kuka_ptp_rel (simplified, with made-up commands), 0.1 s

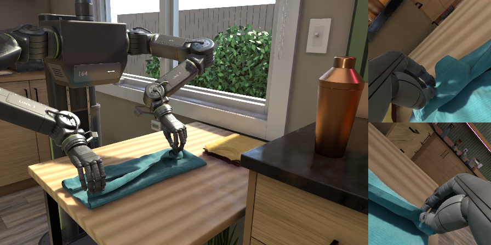R joints 72 61 -115 120 -9 -61 107, 496 -239 43, 36 -2 -93, 93 -4 36, 0, tips 14 36 103, 18 49 106, 3 47 105, -11 42 103, -23 44 92. L joints 86 27 -119 117 25 -74 110, 480 50 62, 13 0 -99, -99 4 -13, 0, tips 10 -43 100, 18 -49 106, 1 -48 105, -11 -41 103, -24 -42 91. Torso joints 702. Base. Camera 1117 -579 421, -66 70 -28, 72 69 2

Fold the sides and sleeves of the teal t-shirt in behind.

R: PTP_REL {A1 -0.27, A2 0.04, A3 0.00, A4 -0.07, A5 -0.50, A6 0.03, A7 0.32}
L: PTP_REL {A1 -0.35, A2 0.13, A3 -0.12, A4 0.12, A5 -0.65, A6 -0.06, A7 0.32}
